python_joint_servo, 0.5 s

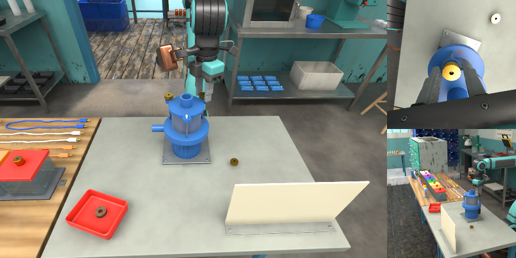R joints -1 -29 120 0 90 58, 357 2 219, 0 0 -100, 84 54 -1, 35. Camera 927 -60 582, -75 4 -66, 4 100 2
arm.servo_j([-0.010, -0.512, 2.087, -0.004, 1.570, 1.011])
arm.gripper.move(0.035)

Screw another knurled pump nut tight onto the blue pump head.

arm.servo_j([-0.008, -0.515, 2.089, -0.002, 1.565, -0.280])
